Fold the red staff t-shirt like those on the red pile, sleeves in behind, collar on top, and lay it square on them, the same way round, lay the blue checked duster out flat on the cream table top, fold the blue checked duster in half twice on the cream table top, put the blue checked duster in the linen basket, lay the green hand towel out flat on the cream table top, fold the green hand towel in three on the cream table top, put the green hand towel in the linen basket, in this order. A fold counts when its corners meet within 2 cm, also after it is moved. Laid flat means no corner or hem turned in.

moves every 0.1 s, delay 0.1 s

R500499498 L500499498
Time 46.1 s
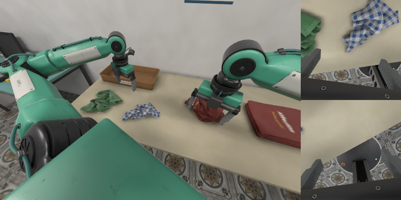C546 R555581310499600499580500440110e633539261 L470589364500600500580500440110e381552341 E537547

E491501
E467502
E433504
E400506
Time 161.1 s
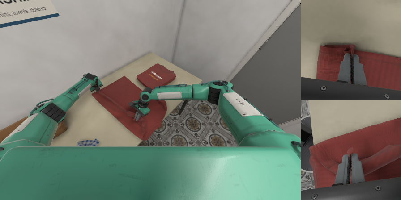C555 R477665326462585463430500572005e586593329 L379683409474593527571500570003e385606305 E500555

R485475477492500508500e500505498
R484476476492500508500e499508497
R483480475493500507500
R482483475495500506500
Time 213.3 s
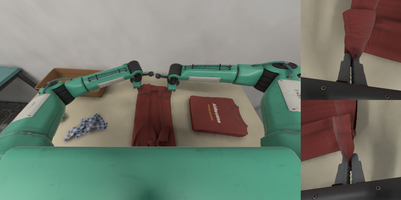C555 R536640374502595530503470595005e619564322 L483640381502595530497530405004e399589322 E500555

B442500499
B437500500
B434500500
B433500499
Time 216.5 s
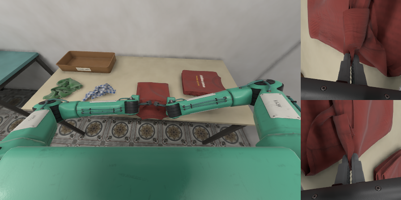C555 R535655352504575566505434575005e620583319 L481655357504575566495566425004e387605308 E500555

R500508491504500500500 L499508490504501500500
R500504494502500500500 L499504494502500500500
hold
hold
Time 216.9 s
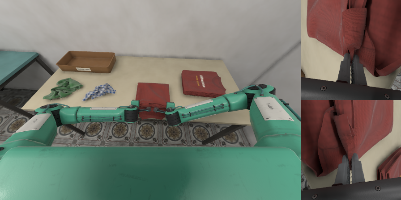C555 R534659348504571571505429570005e619588318 L481659353505571571495571430004e386608305 E500555

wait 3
L500499500
hold
L500499500
hold
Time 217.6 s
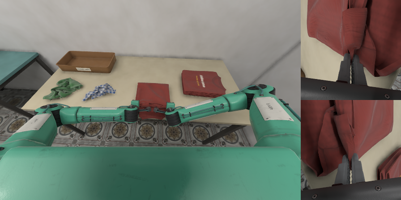C555 R534659348504571571505429570005e619588318 L480659353504571571495571429004e386608305 E500555

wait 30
R500500499503500499500 L500500499503500500500
R500501499506500499500 L500501498506500499500e500502498
R500501498509500499500 L500502497509500499500
R499501498512500499500 L499502497511500499500
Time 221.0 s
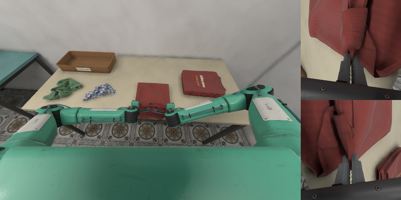C555 R534659348505568573504426568005e618589318 L480659353505568573495573432004e386608304 E500555

R499502497513500499500e491511501 L499502497513500499500
R500502497512500499500 L499502497513500499500
R500502498512500499500 L500502496512500499500
R500503497512500499500 L500502496512500500500
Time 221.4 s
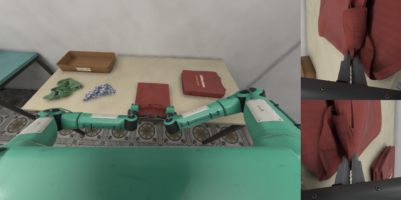C555 R534660348505554584503416554005e615594318 L480660352506554584497584446004e386612301 E500555

R500502497512500499500 L499502497512500500500
R500502497512500500500e495517494 L499502496512500499500
R499502497512500500500e499521488 L499502496512500499500
R500502497511500499500e501522485 L500501497511500499500
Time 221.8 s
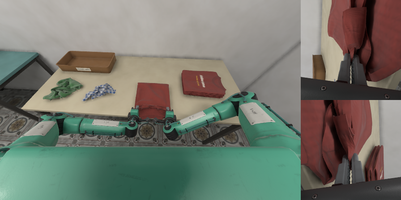C555 R534661347506538592503408538005e612600316 L480662351506539592498592461004e387616297 E500555

R500501497508500499500e501517487 L500501497508500500500
R500501497506500499500 L500501497506500500500
Re500507495
R500499499502500500500
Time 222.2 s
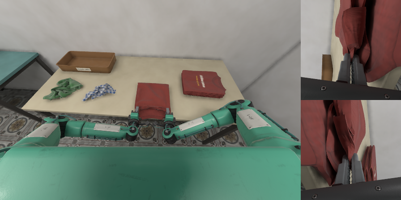C555 R534663346506527596502404527005e612607311 L480663350506527596498596474004e388619295 E500555

hold
R500499499
R500499499500500500531 L500499499500500500532
R500496499 L500496499
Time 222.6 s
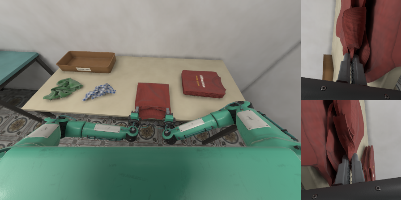C555 R534662346506525597502403525005e613608310 L480662350506526596498597474004e388619295 E500555

R500493499 L500493499
R500491500 L499491500
R500491499 L500490500e499495504
R500493499 L500493499e500496504
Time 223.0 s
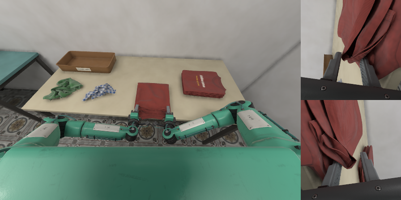C555 R534660346506525597502403525036e613607311 L480660350506526596498597474036e388619295 E500555

hold
hold
hold
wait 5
R499499494 L500499494
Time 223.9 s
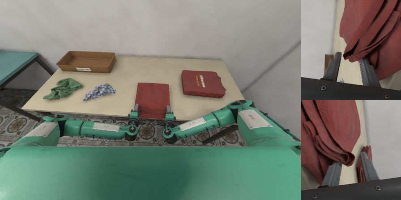C555 R534659346506525597502403525036e614607311 L480659350506526596498597474036e387618296 E500555

R499499489e502508493 L499499489
R499498483e505514486 L498498483
R499498479e506517481 L498498479
R498498477500500500500e505518480 L499498477
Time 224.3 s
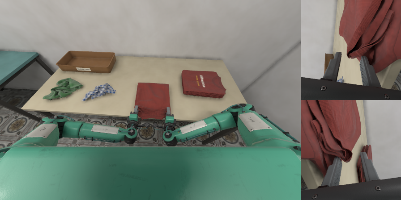C555 R533658341506525597502403525036e615610308 L479658345506526596498597474036e387618295 E500555

R498499478e505518479 L499498478
R498499478e505518478 L499499479
R498498478e504517478 L498498478
R498498479e504517478 L498498479
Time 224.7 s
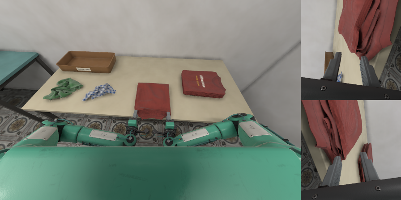C555 R533658332506526596502403526036e617618299 L479658336506526596498597474036e386620292 E500555

R498499481e503515478 L499498481
R499499485e503512482 L499499485
R499498489e502508487 L499499489
R499499494e501504493
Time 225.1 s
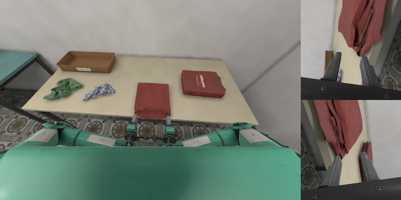C554 R532658325507526596502403525036e618624290 L478658329506526596498597474036e385622289 E500555

L500499498
R500500499
hold
R500499500499500500465 L500499500500500500464
R501498503497500500500 L501498503498500500500
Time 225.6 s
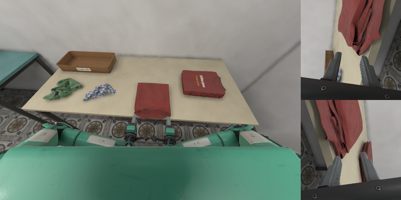C555 R532658324506525597502403525036e618626288 L478658328506526596498597474036e385622288 E500555

R501496508495500500500 L501497508495500500500
R502495513493500501500 L502495514492500501500
R502494516491500501500 L502493518491500501500
R502493517489500501500 L503493519490500501500
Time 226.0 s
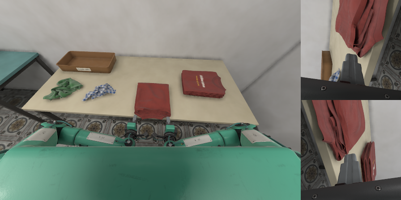C555 R532657328506532594502405532000e620624289 L478657332506533594498595467000e385621290 E500555

R502493517489500501500 L502494519489500501500e500487515
R502496517490500501500 L502496518489500500500e500487515
R502499518491500500500 L502498518490500500500e501489513
R502502519491500500500 L502501518491500500500e502491512
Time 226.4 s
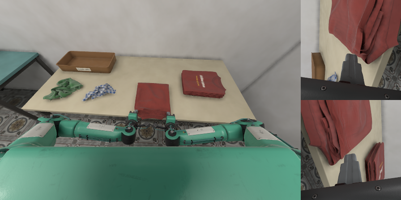C555 R533655335506547588503412547000e622619292 L479655340506547588497588453000e384616296 E500555

R502503520491500501500 L502503518491500501500
R503505519490500501500e503488510 L502505518491500501500
R502506517491500501500e502488509 L503505516491500500500
R501509512494500501500 L502510511493500500500
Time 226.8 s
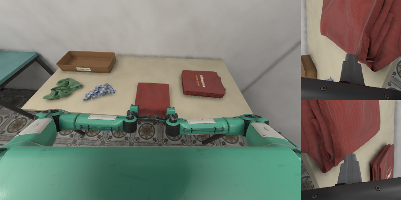C555 R534656344505559581504419559000e624614296 L480656348505559581496581441000e385612301 E500555

R501513507497500500500 L501514505
R501517501 L500517500499500500500
R500517498 L499517498
R500514497 L500514497
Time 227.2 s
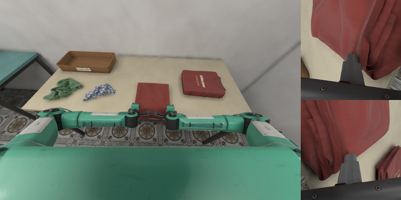C555 R534662348505564577504423564000e623614297 L481662351505564577496577436000e387612301 E500555

R499511498 L500510498
L500505499
R500501499
hold
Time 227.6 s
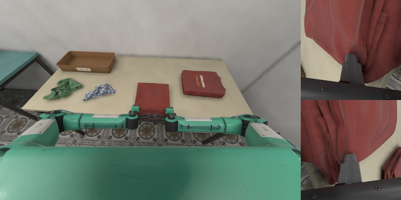C555 R534667347505564577504423564000e623616295 L481667351505564577496577436000e387614300 E500555

hold
L499500499
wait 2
R500500496 L499500496
R500501493 L498501493
R500501491 L497501491
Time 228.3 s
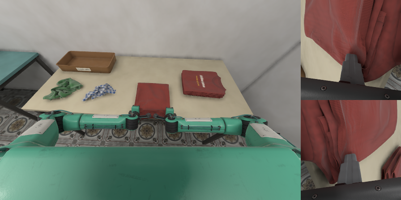C555 R534667346505564577504423563000e623616295 L481667350505564577496577436000e387614299 E500555

R501501491 L496501491
R501501494 L497501493
hold
R500500499499500500500
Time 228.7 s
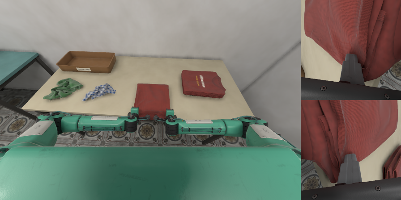C555 R535668344505563577504423563000e623617294 L480667348505564577496577436000e386615298 E500555

hold
hold
R500500498
R500500496 L499501496
R499501493 L499501493
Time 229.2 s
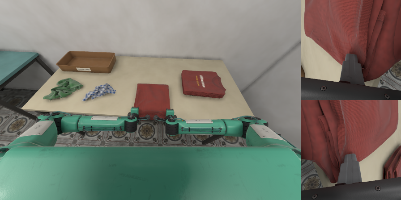C555 R535668344505564577504423564000e623617294 L480667348505564577496577436000e386615298 E500555

R499501490 L499501490
R499500487e500501500 L498501487e499500499
R500500486 L498501486
R500501487 L498501486
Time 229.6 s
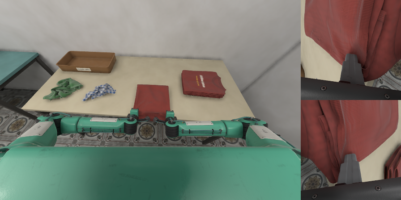C555 R534668340505564577504423564000e623617293 L479667344505564577496577437000e385615297 E500555

R500501488 L498501487
R500501488 L498501487
R500501490 L498502490
R500501492 L499501492
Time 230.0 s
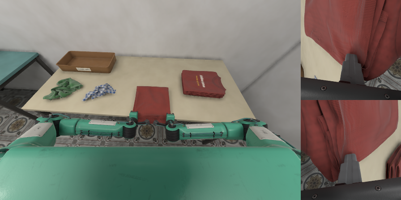C555 R534668335505564577505423564000e624618292 L479667339505564577496577436000e384616295 E500555

L499501495
hold
hold
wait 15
R500499498 L499500498
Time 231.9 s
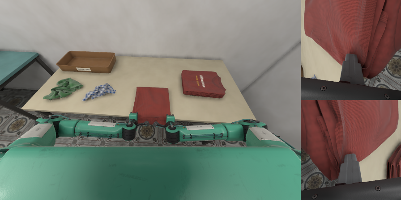C555 R534668334505564577505423564000e624619291 L478667338505564577496577436000e384616295 E500555

R500494497501500500500 L499495497500500501500
R500488496502500500500 L499488496501500501500
R499484492503500499500 L500484493504500500500
R498484488505500499500 L500484488505500499500
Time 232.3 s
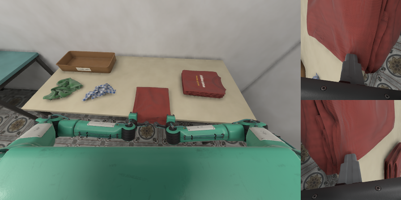C555 R534665333505563578505422563000e624619291 L478665337505563577496577437000e384616294 E500555

R497490481507500500500 L500490481506500499500e500504495
R496496476508500500500e495509494 L500497476508500500500e502508492
R496500473508500499500e492512493 L501501474509500500500e503512489
R496502473508500499500e492513491 L500502474509500499500
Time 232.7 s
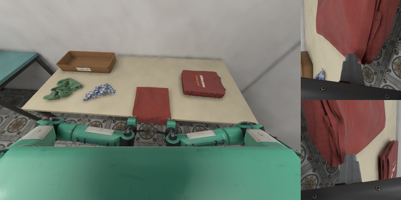C555 R533661324505554584504416554000e623621289 L478661328505554584496584446000e383618292 E500555

R496503474508500499500e493514488 L500502475508500499500
R496501477508500500500e494515483 L500502477507500500500
R497501481506500500500e497514482 L500501482506500500500
R499501486504500499500e498510484 L500501487504500500500
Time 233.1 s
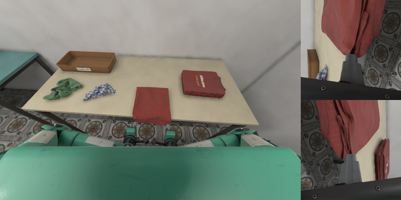C555 R531662314506544589503410544000e620628283 L478662318506545589497589455000e385623287 E500555

R499500492 L500501493502500500500
R500500497501500500500 L500500497
hold
hold
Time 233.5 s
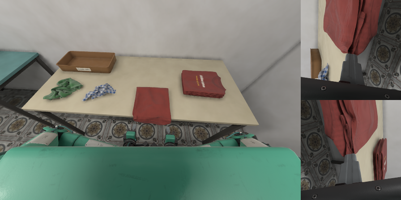C554 R531662311506542591503409542000e619630279 L478662316506542590497591458000e385625285 E500555

hold
hold
hold
R500500500
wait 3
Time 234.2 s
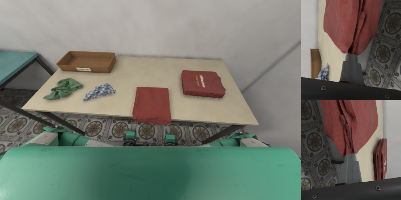C555 R531662312506542591503409542000e619630279 L478662316506542590497591458000e385625285 E500555

R500504498502500500540e500503495 L500505499503500500540
R500510498505500500540e500507488 L499511498506500500540
R500516496508500499540e499509482 L500516496508500499540
R500518496510500499540e496509485 L500518497509500499540
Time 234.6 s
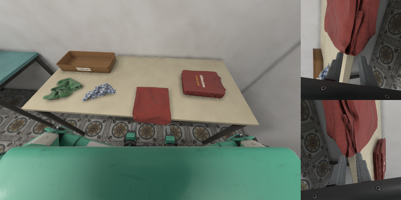C555 R531665311506537593503407537030e619632277 L478665316506537593497593463040e386626284 E500555

R500517501509500500540 L500517501509500499540
R500513508507499500531 L501513507507500500522
R501507515 L502506514
R502502520501500500500 L502502520501500500500
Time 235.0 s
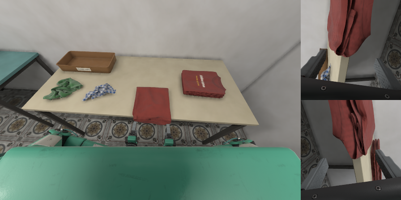C554 R531672313506526596502403526090e617634273 L478672318506526596498597474090e388629283 E500555

R503500523 L502500523
R503499524e502493513 L502500524e501493512
R502499524 L502499524e501493513
R502499524 L502499523e501494511
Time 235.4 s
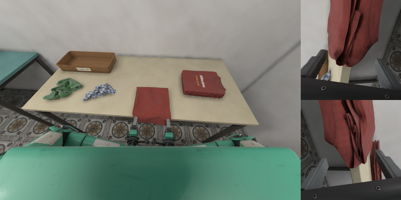C554 R532672322506526596502403526090e618632277 L479672327506525597498597475090e389627286 E500555

R502500523 L501500521e501495509
R502500520 L501500519e502495508
R502499516 L501500515
R501499511 L501500510
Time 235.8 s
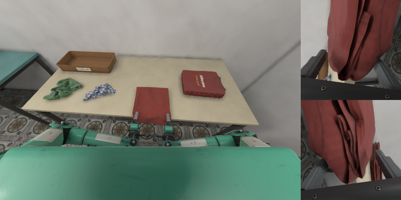C555 R533673333506526596502403526090e618630281 L480673337506526596498597474090e390625290 E500555

R500500506 L501499505
R500499501
hold
hold
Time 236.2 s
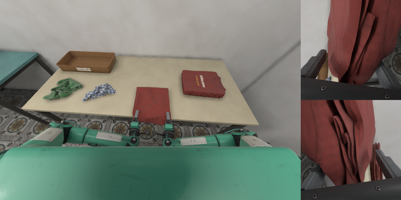C555 R533673335506526596502403526090e618629282 L480673339506526596498597474090e390625291 E500555

R500502499 L500502499
R500505499 L500505499
R500508499 L500507499
R500509499 L500509499
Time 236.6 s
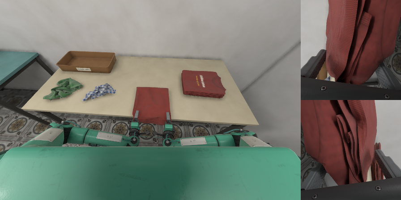C555 R533674335506526596502403526090e618629282 L480674339506526596498597474090e391625291 E500555

R500510499 L500510499
R500510499 L500509498
R499508497 L500507497
R500506495 L499506495
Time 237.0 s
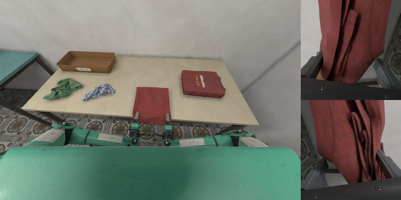C555 R533679335506526596502403526090e617631281 L480678339506526596498597474091e392626290 E500555

R500503491 L499503492
R499501489 L499501489e499501499
R499500489 L499501489e499500499
R499500490 L499501490e499501498
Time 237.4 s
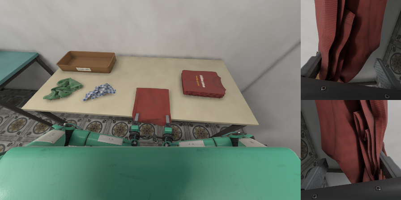C555 R533680332506526596502403526090e616632279 L480679336506525597498597475091e392627289 E500555

R500500492 L499501491
R500500493 L499500493
L499500496
hold
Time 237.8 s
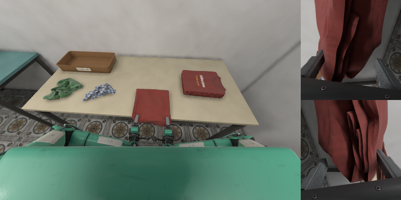C554 R533680329506526596502403526090e617633278 L479679333506525597498597475091e392628288 E500555

hold
hold
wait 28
R500499499504500499520e497501503 L500500498503500500519
R500499499507500499500e494502503 L500500498507500499500
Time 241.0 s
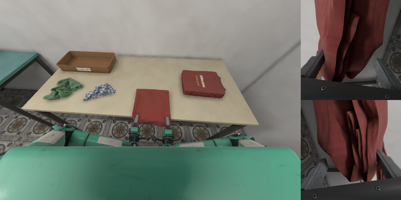C554 R533680329506525597502403525091e617633278 L479679333506525597498597475091e392628288 E500555

R499499498511500499500 L500500498510500499500
R499498498514500499500 L499498498513500499500
R499498497514500499500 L500498498515501499500
R500497497514500499500 L500498498515501499500
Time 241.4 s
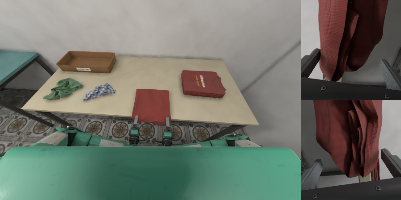C555 R533680329507508599500400508110e613634278 L479680333506508599500600492110e394630286 E500555

R499497497515500499500 L500498497515500499500
R499498497515500499500e489508494 L500497497515500499500e513507500
R500497497515500499500e491510488 L500497497515500499500
R500497496515499499500e492511485 L500497497515500499500e511510494
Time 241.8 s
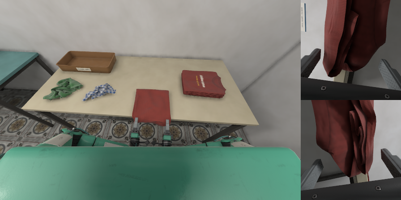C555 R533679328507489599499401489110e609638276 L479679332507489599501599511110e399634285 E500555

R500497496515499499500e491511485 L500497495515500499500e509513486
R500496496514500499500e489510486 L500496495514500499500e508512483
R499496496513500499500e490509486 L500496496513500499500e508511484
R500496495511500499500e492508486 L500496496511500499500e506509486
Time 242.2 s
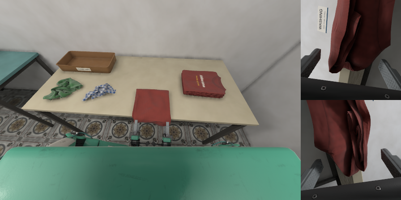C555 R533678327506465593498406465110e605642270 L479677331506465593503594535110e403638281 E500555

R500493496507500500500e497505489 L499493496507500500500e501505489
R500491497504500500500e501502492 L499491497504500500500e497502492
R500494498 L499494498
hold
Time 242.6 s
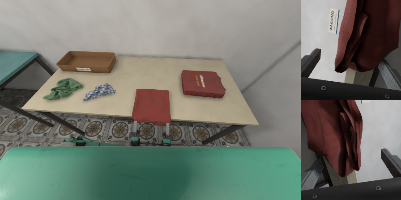C554 R533675325506456589497410456110e604644265 L479675330506456589503590544110e404641276 E500555

hold
hold
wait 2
R500497498500500500475 L500497499499500500475
R500494498499500500500 L500494498
